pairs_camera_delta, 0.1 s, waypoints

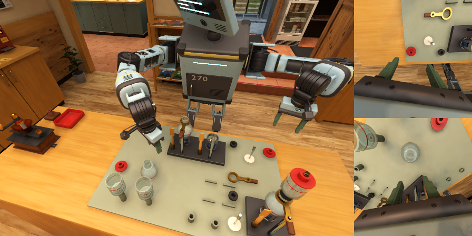R -92 114 702, 11 68 73, -66 -50 56, 51. L 450 34 705, 1 73 68, -87 -32 36, 73. Base. Camera 750, -1 -73 -68

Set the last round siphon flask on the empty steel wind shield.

R: position x=-29 y=+39 z=+3 rotation rx=-3.5 ry=+3.2 rz=+9.4 | L: position x=+0 y=-1 z=+0 rotation rx=-0.1 ry=-0.2 rz=+0.2 | base forward=+0 left=+0 turn_left=+0.0
